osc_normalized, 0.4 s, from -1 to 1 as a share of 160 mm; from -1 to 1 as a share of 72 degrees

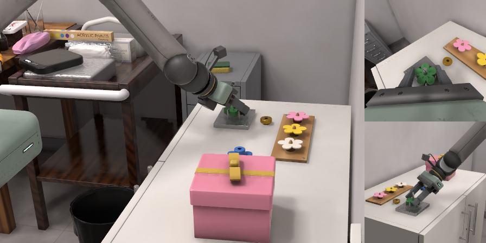R 513 504 40, 45 62 -64, 81 -59 1, 54. Camera 778 -790 578, -28 87 -40, 96 28 -5

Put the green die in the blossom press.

[-0.001, -0.001, -0.059, 0.000, 0.000, 0.000, 0.24]
